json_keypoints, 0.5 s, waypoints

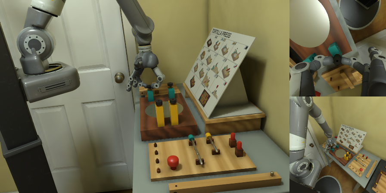R 479 -84 106, 0 0 -100, -43 90 0, 20, tips 0 -24 157, 30 100 175, 0 19 160, -30 100 175. Base. Camera -100 -926 461, 51 78 -36, 81 -58 -11
{"arm": {"points": [479.4, -83.8, 226.1, 487.7, -101.7, 106.1, 470.7, -65.8, 106.1], "thumb": [0.0, -24.2, 157.3], "index": [30.3, 100.0, 174.6], "middle": [0.0, 18.8, 159.8], "ring": [-30.3, 99.8, 174.6]}, "base": [0.0, 0.0, 0.000]}

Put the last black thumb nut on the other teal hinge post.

{"arm": {"points": [481.8, -84.9, 226.2, 473.7, -94.2, 106.2, 490.1, -75.1, 106.2], "thumb": [0.0, -19.9, 155.2], "index": [30.3, 99.9, 174.7], "middle": [0.0, 9.8, 156.3], "ring": [-30.3, 99.5, 174.8]}}
